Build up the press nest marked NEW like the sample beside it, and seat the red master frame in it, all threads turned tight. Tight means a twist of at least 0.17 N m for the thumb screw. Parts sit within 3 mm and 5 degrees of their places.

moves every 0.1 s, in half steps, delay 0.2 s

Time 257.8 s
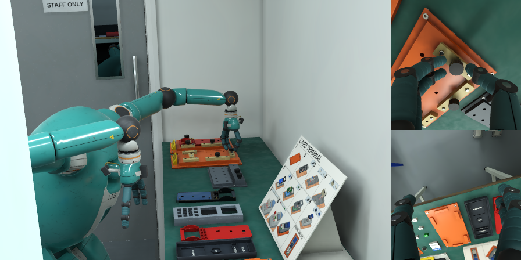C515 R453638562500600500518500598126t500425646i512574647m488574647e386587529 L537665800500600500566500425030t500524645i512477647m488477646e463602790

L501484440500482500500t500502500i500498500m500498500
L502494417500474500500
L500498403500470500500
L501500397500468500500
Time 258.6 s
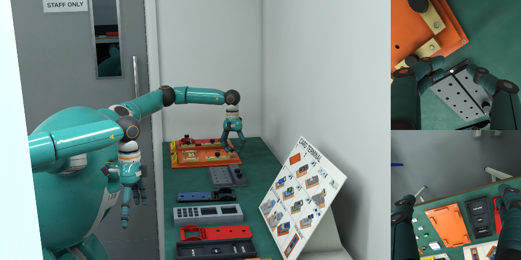C515 R453638562500600500518500598126t500425646i512574647m488574647e386587529 L537661771501600501586500449033t500526645i512475647m488475646e465601789

L501500399498468500500e538504472
L500500401500468500500e538508470
L500500411500472500500e534508471
L500504428498478500500e529512474
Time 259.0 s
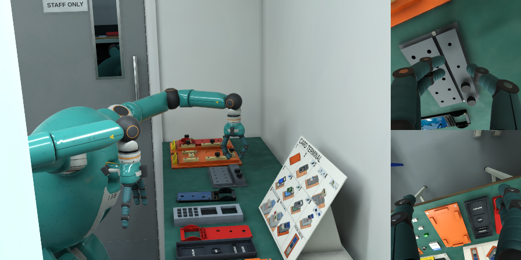C515 R453638562500600500518500598126t500425646i512574647m488574647e386587529 L537661749500600500596500471034t500526645i512475647m488475646e471603784

L502506450498484500500
L499516473498490500500
L499516490
hold
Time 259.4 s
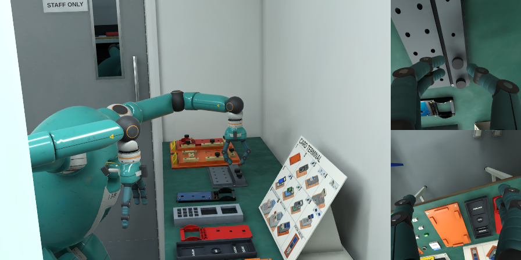C515 R453638562500600500518500598126t500425646i512574647m488574647e386586529 L538661733501600500599500488034t500526645i512475647m488475646e478605778

L500504500
hold
L500500500
L502504500500500502500
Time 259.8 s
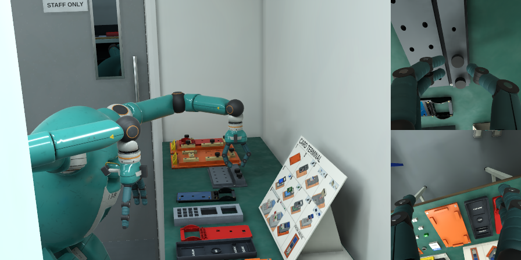C515 R453638562500600500518500598126t500425646i512574647m488574647e386586529 L537664732501600500599499490034t500526645i512475647m488475646e478606778

L504518499
L506528499
L504528501502498500500
L502520500
